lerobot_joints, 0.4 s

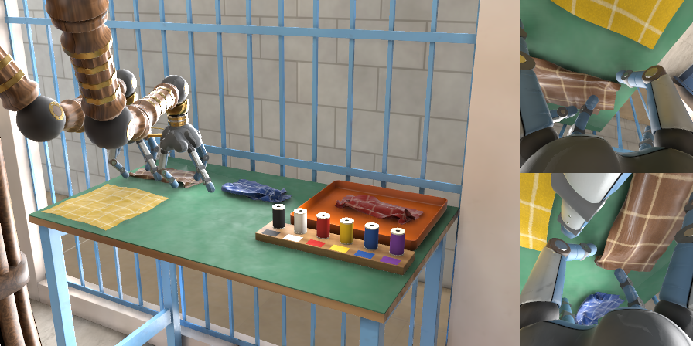R joints -39 26 23 71 -12 -90 40, 692 26 3, 9 0 -100, 92 -38 8, 56, tips 0 -38 179, 146 0 157, 0 38 179, -145 0 159. L joints -50 27 68 86 -24 -91 -40, 679 211 9, 9 0 -100, -92 37 -8, 56, tips 0 38 179, 146 0 157, 0 -38 179, -147 0 157. Torso joints 516. Base. Camera -658 -1056 618, 81 49 -33, 51 -86 -2
{"right_j1.pos": -39.5, "right_j2.pos": 26.1, "right_j3.pos": 23.1, "right_j4.pos": 71.2, "right_j5.pos": -11.6, "right_j6.pos": -90.2, "right_j7.pos": 39.6, "right_grip.pos": 29, "right_thumb_x.pos": 0.0, "right_thumb_y.pos": -38.1, "right_thumb_z.pos": 178.7, "right_index_x.pos": 146.2, "right_index_y.pos": 0.0, "right_index_z.pos": 157.3, "right_middle_x.pos": -0.3, "right_middle_y.pos": 38.0, "right_middle_z.pos": 178.6, "right_ring_x.pos": -144.7, "right_ring_y.pos": 0.0, "right_ring_z.pos": 158.9, "left_j1.pos": -50.2, "left_j2.pos": 27.5, "left_j3.pos": 68.1, "left_j4.pos": 86.1, "left_j5.pos": -23.8, "left_j6.pos": -91.3, "left_j7.pos": -40.2, "left_grip.pos": 29, "left_thumb_x.pos": 0.0, "left_thumb_y.pos": 37.9, "left_thumb_z.pos": 178.9, "left_index_x.pos": 146.1, "left_index_y.pos": 0.0, "left_index_z.pos": 157.2, "left_middle_x.pos": -0.2, "left_middle_y.pos": -37.6, "left_middle_z.pos": 178.5, "left_ring_x.pos": -146.8, "left_ring_y.pos": -0.2, "left_ring_z.pos": 156.9, "t1.pos": 516.1, "forward.pos": 0.0, "left.pos": 0.0, "turn_left.pos": 0.0}

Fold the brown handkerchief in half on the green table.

{"right_j1.pos": -39.3, "right_j2.pos": 26.5, "right_j3.pos": 23.0, "right_j4.pos": 70.9, "right_j5.pos": -11.7, "right_j6.pos": -90.9, "right_j7.pos": 39.5, "right_grip.pos": 29, "right_thumb_x.pos": 0.0, "right_thumb_y.pos": -38.8, "right_thumb_z.pos": 179.0, "right_index_x.pos": 145.7, "right_index_y.pos": 0.0, "right_index_z.pos": 157.0, "right_middle_x.pos": -0.3, "right_middle_y.pos": 38.2, "right_middle_z.pos": 178.5, "right_ring_x.pos": -146.3, "right_ring_y.pos": 0.0, "right_ring_z.pos": 157.9, "left_j1.pos": -49.5, "left_j2.pos": 28.0, "left_j3.pos": 67.7, "left_j4.pos": 85.7, "left_j5.pos": -24.2, "left_j6.pos": -91.9, "left_j7.pos": -40.5, "left_grip.pos": 29, "left_thumb_x.pos": 0.0, "left_thumb_y.pos": 37.8, "left_thumb_z.pos": 179.0, "left_index_x.pos": 145.5, "left_index_y.pos": 0.0, "left_index_z.pos": 157.5, "left_middle_x.pos": -0.1, "left_middle_y.pos": -37.4, "left_middle_z.pos": 178.6, "left_ring_x.pos": -145.5, "left_ring_y.pos": -0.2, "left_ring_z.pos": 157.3, "t1.pos": 516.2, "forward.pos": 0.0, "left.pos": -0.1, "turn_left.pos": 0.0}
